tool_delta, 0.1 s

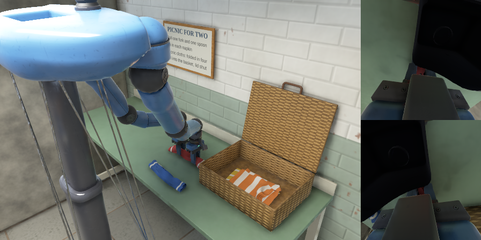R 57 935 1278, 0 100 -1, 74 1 67, 19. L -23 934 1367, 0 100 0, -74 0 -67, 22. Base. Camera 1772, -1 47 88, 100 3 0

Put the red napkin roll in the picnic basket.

R500500499500500500498 L500500500500500500498 B500500500
